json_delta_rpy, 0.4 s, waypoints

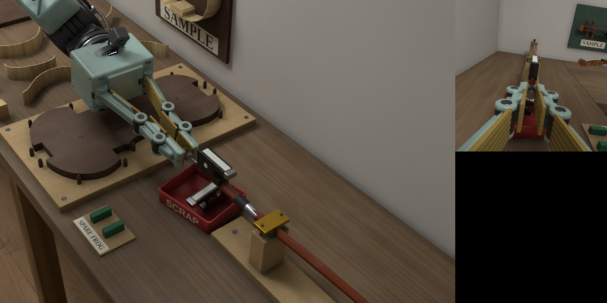R 955 -150 72, 0 -98 -17, -100 0 0, 13. Camera 548 -731 657, 50 58 -64, 78 -62 5

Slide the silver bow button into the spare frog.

{"arm": {"position": {"x": 0.1, "y": 0.2, "z": 3.9}, "rotation": {"roll": 0.0, "pitch": 0.0, "yaw": -0.2}, "grip": 0.06}}
